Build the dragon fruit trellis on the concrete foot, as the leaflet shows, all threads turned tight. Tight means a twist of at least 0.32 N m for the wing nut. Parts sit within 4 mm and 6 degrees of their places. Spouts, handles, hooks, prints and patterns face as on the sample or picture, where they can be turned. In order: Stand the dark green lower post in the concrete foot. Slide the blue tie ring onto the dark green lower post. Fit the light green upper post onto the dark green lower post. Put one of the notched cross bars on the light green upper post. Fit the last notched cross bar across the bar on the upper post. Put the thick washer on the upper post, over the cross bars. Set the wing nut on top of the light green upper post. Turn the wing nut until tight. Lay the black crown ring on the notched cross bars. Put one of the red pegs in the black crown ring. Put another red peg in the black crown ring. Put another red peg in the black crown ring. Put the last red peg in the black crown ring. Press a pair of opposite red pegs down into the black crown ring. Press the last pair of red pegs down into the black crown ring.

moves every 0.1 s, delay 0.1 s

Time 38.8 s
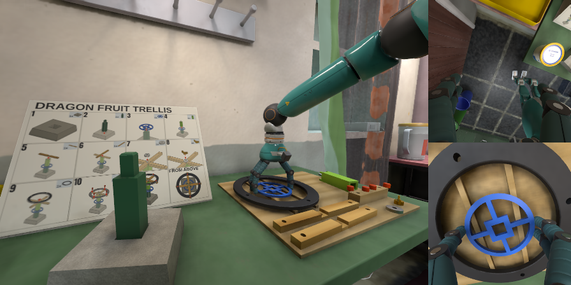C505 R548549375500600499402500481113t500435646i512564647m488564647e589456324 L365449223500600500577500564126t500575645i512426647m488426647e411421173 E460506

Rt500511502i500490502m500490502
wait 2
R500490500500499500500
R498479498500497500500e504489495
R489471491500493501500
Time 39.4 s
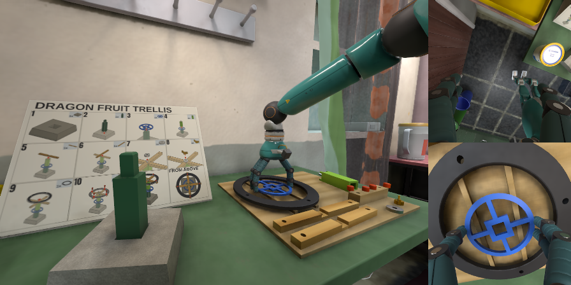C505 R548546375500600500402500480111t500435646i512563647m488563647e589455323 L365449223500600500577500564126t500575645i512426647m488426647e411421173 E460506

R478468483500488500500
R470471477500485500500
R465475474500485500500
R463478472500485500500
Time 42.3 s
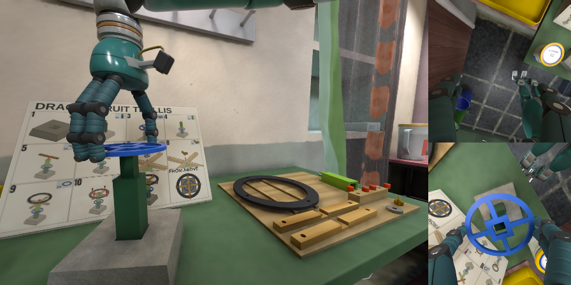C505 R466507313501600500480501402111t500435646i512563647m488563647e538436322 L365449223500600500577500564126t500575645i512426647m488426647e411421173 E460506

R500508500
R500509500
R500512500
R500515500
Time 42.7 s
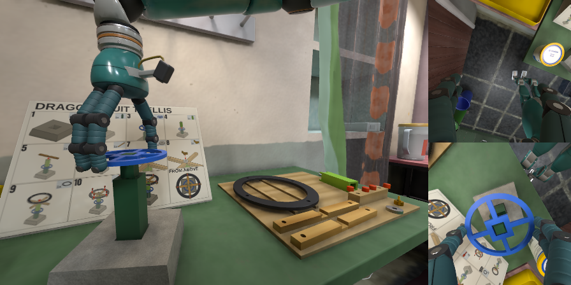C505 R466510313501600500480501402111t500435646i512563647m488563647e538437322 L365449223500600500577500564126t500575645i512426647m488426647e411421173 E460506

R500514500
R500511500
R500508500
R500505500
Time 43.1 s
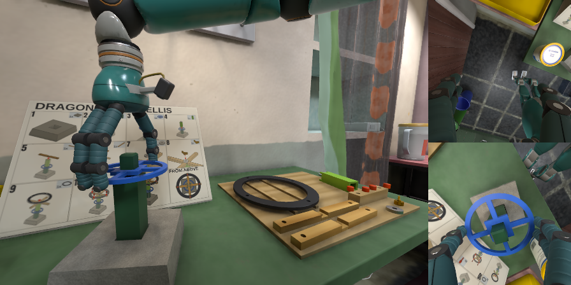C505 R466516313502600500480501402111t500435646i512563647m488563647e537440323 L365449223500600500577500564126t500575645i512426647m488426647e411421173 E460506

R500503500
R500501500
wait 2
Rt500506501i500495501m500496501
R501500500t500500501i500500501m500500501
Rt500499500i500502500m500502500
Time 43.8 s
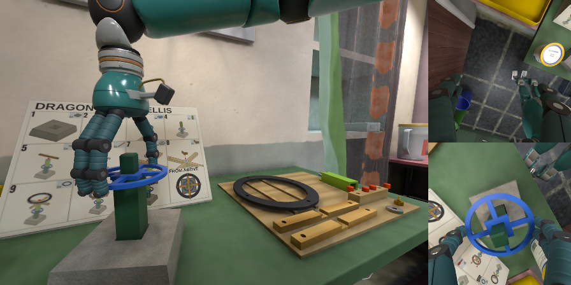C505 R466517313501600500480500402112t500435646i512563647m488564647e537441324 L365449223500600500577500564126t500575645i512426647m488426647e411421173 E460506

R500499500t500498500i500503500m500502500
R500492500t500497500i500503500m500503500
R500484499t500492500i500507500m500507500
R500482499e503489496
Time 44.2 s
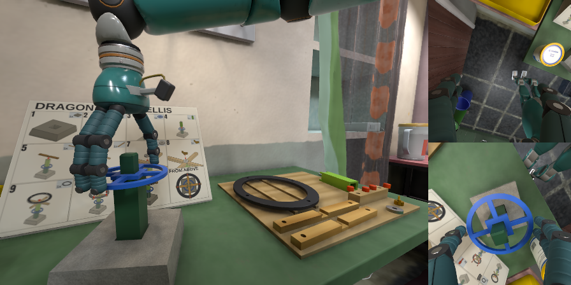C505 R466515313502600500480500402119t500431646i512568647m488568647e537440323 L365449223500600500577500564126t500575645i512426647m488426647e411421173 E460506

R500485500
R500492500i500501500
hold
R500500500
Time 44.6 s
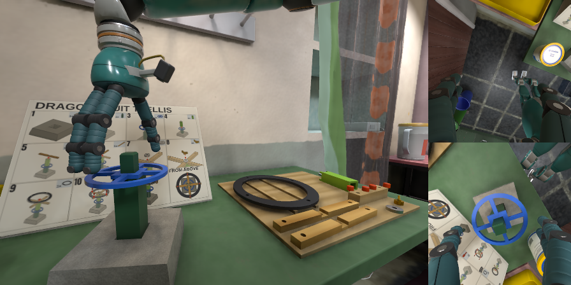C505 R466509313501600500480501402126t500425646i512573647m488573647e538436322 L365449223500600500577500564126t500575645i512426647m488426647e411421173 E460506

hold
R500498500t500504500i500497500m500497500
R500489500499498500500t500512499i500489499m500489499
R503481501499495500500
R518485509500491500500t500509499i500490499m500490499
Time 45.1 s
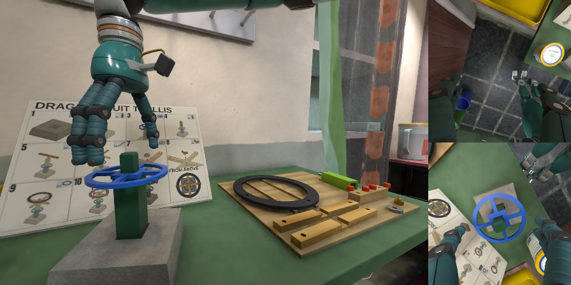C505 R466506313501600499482500402114t500434646i512565647m488565647e538436322 L365449223500600500577500564126t500575645i512426647m488426647e411421173 E460506

R534494518500486500500t500507500i500489500m500489500
R543503522500484500500t500506500i500488500m500488500
R546508524500484500500t500506500i500488500m500488500
R546510524500484500500t500507500i500488500m500488500
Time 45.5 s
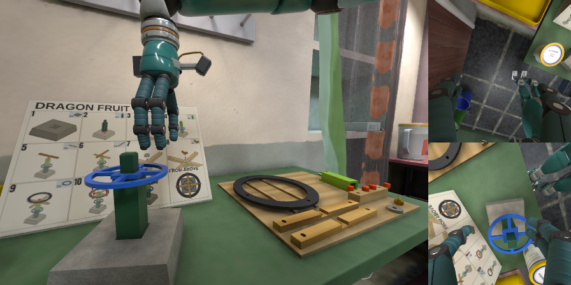C505 R481504320501600500503500400092t500443646i512552647m488551647e552436324 L365449223500600500577500564126t500575645i512426647m488426647e411421173 E460506

R545510524500483500500t500507500i500488500m500488500e546508499
R545510524500483500500t500508500i500489500m500489500e544508496
R545510524500484500500t500509500i500495500m500495500e542509494
R545512523499484499500t500509500i500496500m500496500
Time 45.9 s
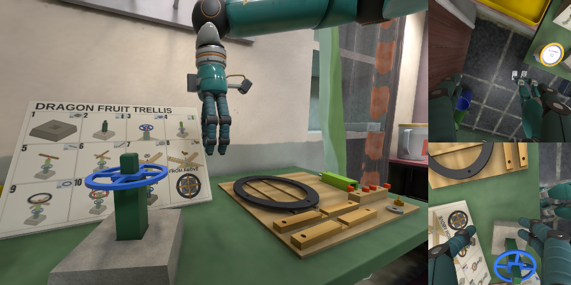C505 R501509331500600500528500404070t500451646i512538647m488538647e573441324 L365449223500600500577500564126t500575645i512426647m488426647e411421173 E460506

R545510523500483500500t500509500
R545509523500483500500t500499500i500497500
R546509524500484500500t500502500i500495500m500495500
R545509524500484500500i500499500m500499500
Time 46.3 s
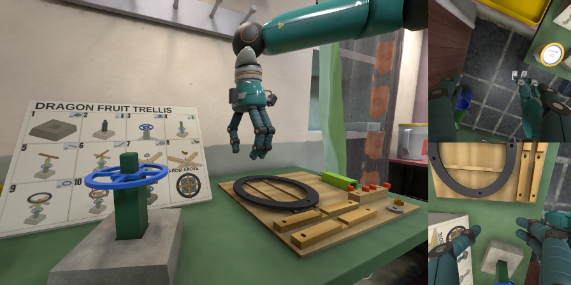C505 R521513341500600499551499414060t500458646i512535647m488535647e590445320 L365449223500600500577500564126t500575645i512426647m488426647e411421173 E460506

R545510523500483500500t500507499i500497499m500497499
R545510523500483499500t500503500i500502500m500502500
R544510523500483499500t500503500
R545510523500484500500t500501500
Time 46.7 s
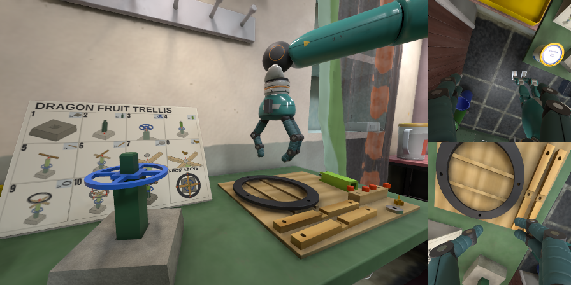C505 R541517352501600499571499430054t500463645i512534646m488534646e602449313 L365449223500600500577500564126t500575645i512426647m488426647e411421173 E460506

R545509524501484501500
R545509524501483500500
R545510523500483500500
R544510523500483500500
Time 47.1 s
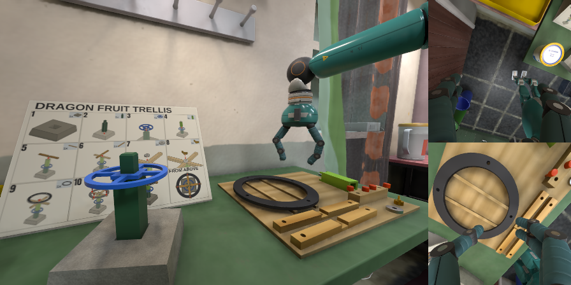C505 R561522362500600499586499449054t500464645i512535647m488535647e609450308 L365449223500600500577500564126t500575645i512426647m488426647e411421173 E460506

R545509523501483500500
R545509523501483500500
R544510523501483500500
R544510523501483500500
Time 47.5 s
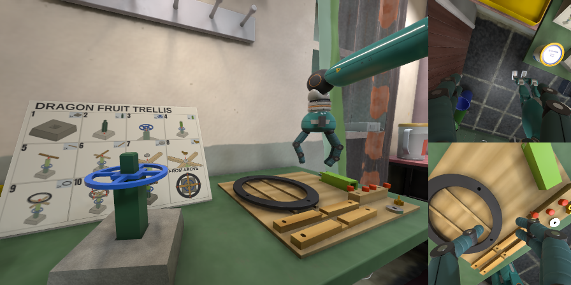C505 R581526372500600499596500473054t500464645i512535647m488535647e611451306 L365449223500600500577500564126t500575645i512426647m488426647e411421173 E460506

R544509523500483500500
R544509523500483500500
R544510523501483500500e484507516
R541513522501484499500
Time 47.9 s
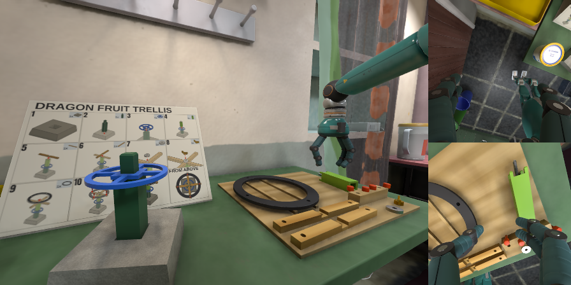C505 R601530382499600498600501498054t500464645i512535647m488535647e608454310 L365449223500600500577500564126t500575645i512426647m488426647e411421173 E460506

R534515520502486499500
R523518512501490500500
R510517506501494500500
R502510502
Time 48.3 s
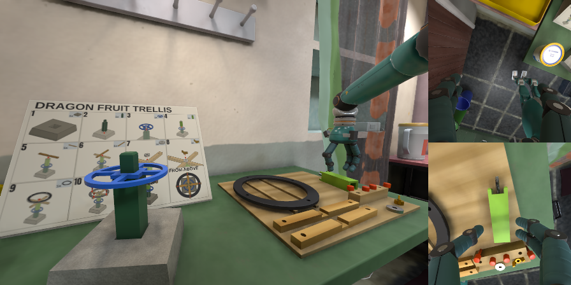C505 R614537389499600499599501515055t500464645i512535647m488535647e600460318 L365449223500600500577500564126t500575645i512426647m488426647e411421173 E460506

hold
hold
R500500500
R501501500
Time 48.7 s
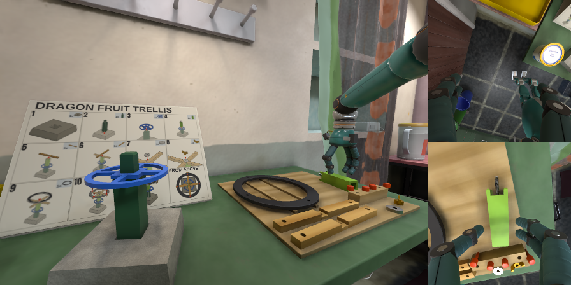C505 R614539389500600499599500517055t500464645i512535647m488535647e600461319 L365449223500600500577500564126t500575645i512426647m488426647e411421173 E460506

R501506500500499499500
R500510500
R499513501
R500514501500499500500
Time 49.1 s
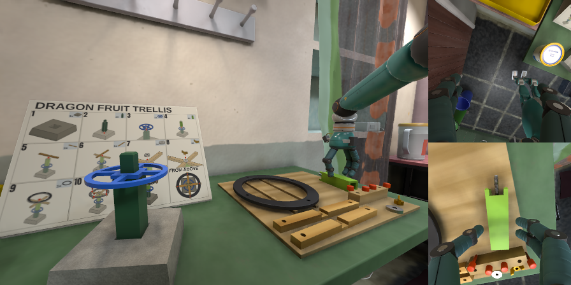C505 R614542389501600499598500517055t500464645i512535647m488535647e599462319 L365449223500600500577500564126t500575645i512426647m488426647e411421173 E460506

R500513500
R500510500
R500506500
hold
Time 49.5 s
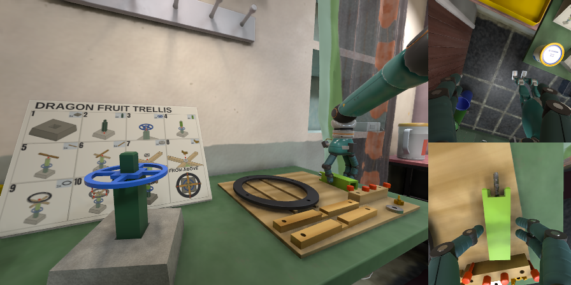C505 R614547389501600499598500518055t500464645i512535647m488535647e598465320 L365449223500600500577500564126t500575645i512426647m488426647e411421173 E460506

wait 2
Rt500505500i500495500m500495500
hold
Rt500505500i500495500m500495500
Rt500505500i500495500m500495500
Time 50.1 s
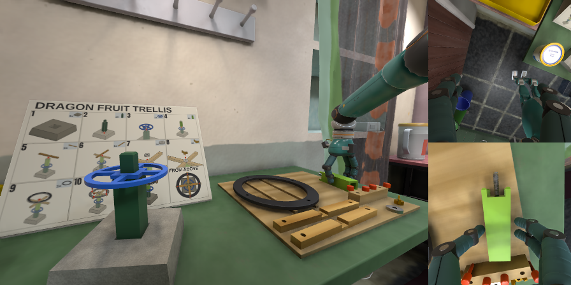C505 R614547389501600499598500518048t500467645i512532647m488532647e598465321 L365449223500600500577500564126t500575645i512426647m488426647e411421173 E460506

Rt500505500i500495500m500495500
Rt500505500i500495500m500495500
Rt500505500i500495500m500495500
Rt500505500i500495500m500495500
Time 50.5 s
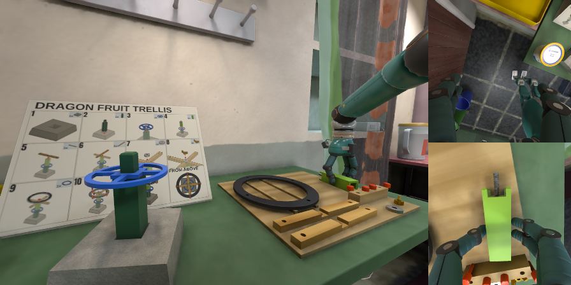C505 R614547389501600499598500518037t500473645i512527647m488527647e598465321 L365449223500600500577500564126t500575645i512426647m488426647e411421173 E460506

Rt500501500i500499500m500499500
Rt500512496i500491497m500491497
Rt500524490i500481493m500482493
Rt500533484i500475490m500475490
Rt500531485
Rt500531485i500475490m500475491
hold
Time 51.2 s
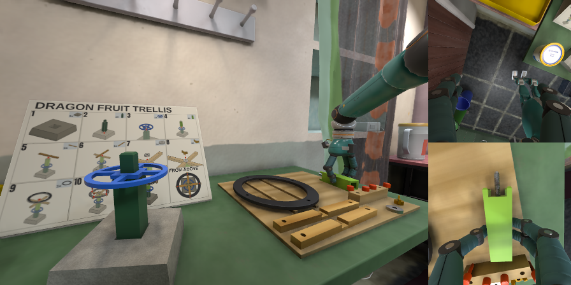C505 R614547389501600499598500518030t500476644i512524646m488524646e598465321 L365449223500600500577500564126t500575645i512426647m488426647e411421173 E460506

hold
R500489500
R499478499500503501500
R492471495499515505500
R483470490497528509500
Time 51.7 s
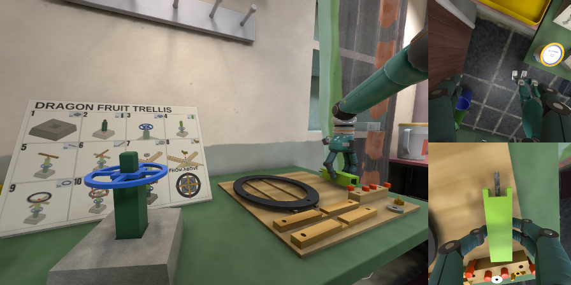C505 R614543389500600499599500516030t500476644i512524646m488524646e599463319 L365449223500600500577500564126t500575645i512426647m488426647e411421173 E460506

R473476484495535511500
R464483479494538512500
R460486477492539513500
R459486477490539513500
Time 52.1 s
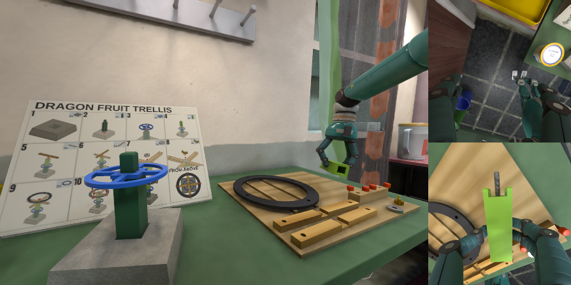C505 R602532383484599498594514468030t500476644i512524646m488524646e607455312 L365449223500600500577500564126t500575645i512426647m488426647e411421173 E460506

R459487478488538512500
R459487478487537512500
R459486478484537512500
R459486478482537512500e512500485
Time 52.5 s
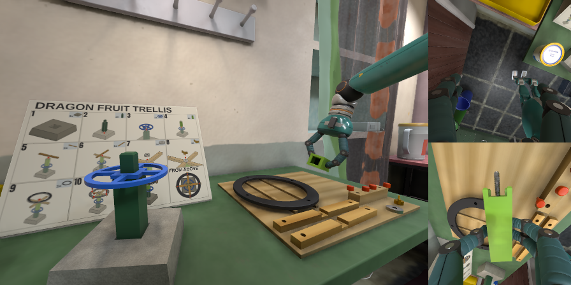C505 R583526373465594497557519420030t500476644i512524646m488524646e614452303 L365449223500600500577500564126t500575645i512426647m488426647e411421173 E460506

R459487477481535512500
R459487478480534512500
R460487478477533512500
R459486478476532512500
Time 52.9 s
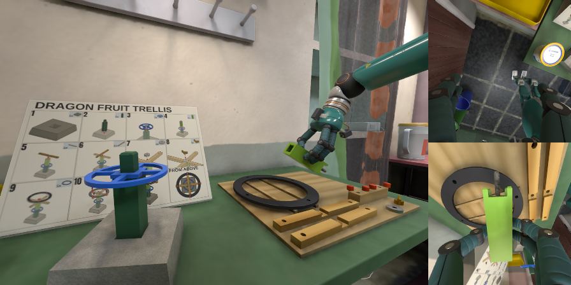C505 R564520363447585496505498400030t500476644i512524646m488524646e619451297 L365449223500600500577500564126t500575645i512426647m488426647e411421173 E460506

R459487478475531511500
R460487478473530511500
R459487477471528511500e503501496
R459487478470527511500
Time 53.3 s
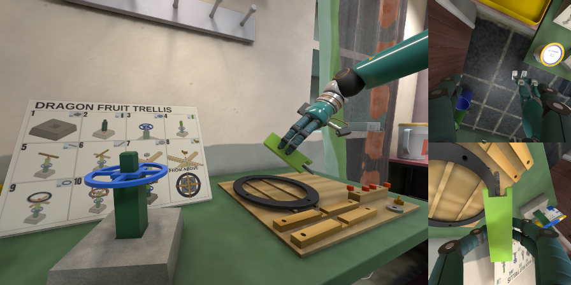C505 R546514353432573496462460417030t500476644i512524646m488524646e621450293 L365449223500600500577500564126t500575645i512426647m488426647e411420173 E460506

R458486478469526511500
R459487478468524510500
R459487478467522511500
R459488478467520511500
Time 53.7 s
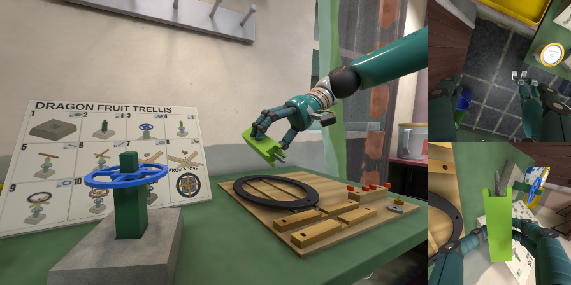C505 R527508343419559495447423464030t500476644i512524646m488524646e621450293 L365449223500600500577500564126t500575645i512426647m488426647e411421173 E460506

R459488478465519510500
R459487478464517510500
R458487478464515511500
R459487478464514511500
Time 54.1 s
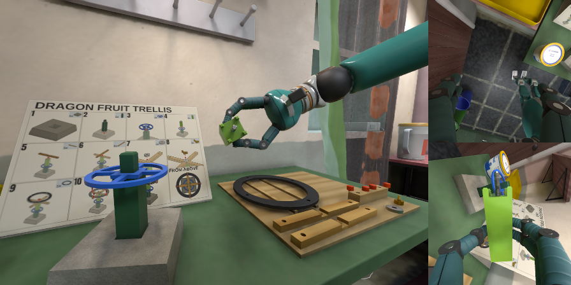C505 R508502333409542494458413524030t500476644i512524646m488524646e618450297 L365449223500600500577500564126t500575645i512426647m488426647e411421173 E460506

R465489481468511509500
R470490484473507508500
R472490486475506507500
R473491486475506507500
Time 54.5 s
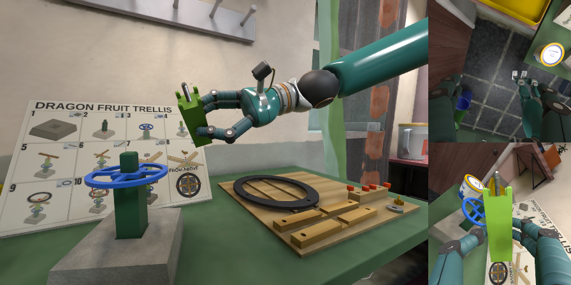C505 R492497324404526493476431569030t500476644i512524646m488524646e613451305 L365449223500600500577500564126t500575645i512426647m488426647e411421173 E460506

R472491486474505507500e480499518
R471491486473504507500e476499520
R468491484470504508500e470499522
R466496483467503509500e464503527
